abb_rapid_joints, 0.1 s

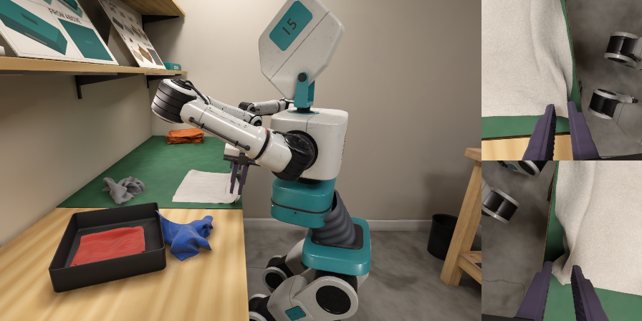R joints 105 56 -96 127 -82 79 -44, 379 -169 48, 11 17 -98, 90 40 17, 29. L joints 118 26 -98 142 -82 75 47, 270 72 50, 20 -4 -98, -90 -40 -16, 18. Torso joints 224. Base. Camera -83 875 443, 37 -88 -31, -92 -39 2
T_ROB_R: MoveAbsJ [105.1,56.2,-95.8,127.0,-81.8,79.3,-44.0], vmax, fine, tool0;
T_ROB_R: g_MoveTo 28.5;
T_ROB_L: MoveAbsJ [118.5,26.4,-98.4,141.6,-81.7,75.4,47.1], vmax, fine, tool0;
T_ROB_L: g_MoveTo 18.0;
Set_torso [223.6];
Set_base [0.0,0.0,0.0];

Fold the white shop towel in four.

T_ROB_R: MoveAbsJ [105.0,51.2,-95.8,120.3,-80.1,81.7,-45.0], vmax, fine, tool0;
T_ROB_R: g_MoveTo 38.8;
T_ROB_L: MoveAbsJ [116.4,30.6,-99.2,136.8,-79.5,76.5,37.3], vmax, fine, tool0;
T_ROB_L: g_MoveTo 35.0;
